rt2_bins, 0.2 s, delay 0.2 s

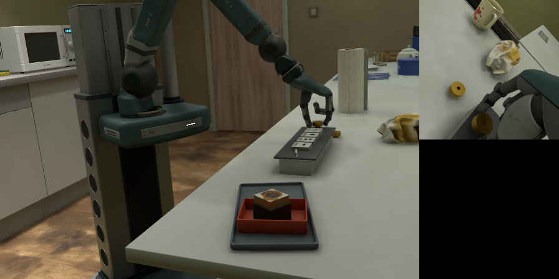R 451 331 59, 0 0 -100, 78 62 0, 16, tips 6 26 125, 26 68 126, 6 45 69. Base. Camera 1216 -566 318, -80 55 -24, 58 81 -8

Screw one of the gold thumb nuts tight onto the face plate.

0 128 128 128 128 128 128 254 133 134 127 124 122 127 128 128 128 128 128 128
